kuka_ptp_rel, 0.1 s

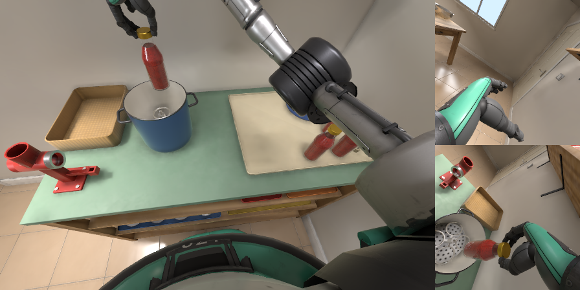R joints 83 2 -46 70 53 -83 -29, 596 84 370, 39 -12 -91, 28 96 -1, 29, tips 15 24 124, 24 69 125, 6 66 125, -10 42 56, -22 42 51. L joints -32 13 49 140 -16 -62 127, 277 613 255, 83 46 -33, 48 -87 -1, 96, tips 15 12 123, 21 -106 124, 4 -106 125, -13 -107 122, -28 -104 102. Torso joints 298. Base. Camera 105 -13 543, 56 -11 -82, -18 -98 1

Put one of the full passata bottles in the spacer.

R: PTP_REL {A1 0.98, A2 -0.37, A3 -1.41, A4 -1.72, A5 1.83, A6 1.93, A7 -0.98}
R: GRIP(13.9)
L: PTP_REL {A1 0.01, A2 -0.02, A3 -0.06, A4 0.01, A5 -0.08, A6 0.00, A7 0.01}
